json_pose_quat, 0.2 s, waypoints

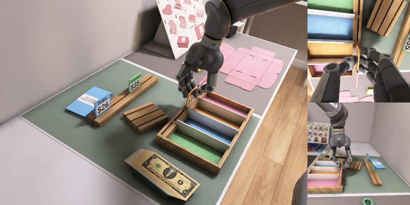R 532 -232 94, 12 -1 -99, 99 -6 12, 0, tips 0 -13 175, 30 9 178, 0 9 178, -30 9 178. Camera 330 522 602, 33 -73 -60, -87 -48 10
{"arm": {"position": [0.532, -0.232, 0.094], "rotation": [0.045, 0.728, 0.683, 0.043], "gripper": 0.000, "thumb": [0.000, -0.013, 0.175], "index": [0.030, 0.009, 0.178], "middle": [0.000, 0.009, 0.178], "ring": [-0.030, 0.009, 0.178]}}

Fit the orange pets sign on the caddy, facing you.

{"arm": {"position": [0.532, -0.232, 0.092], "rotation": [0.042, 0.731, 0.680, 0.037], "gripper": 0.003, "thumb": [0.000, -0.016, 0.175], "index": [0.030, 0.012, 0.178], "middle": [0.000, 0.012, 0.178], "ring": [-0.030, 0.012, 0.178]}}
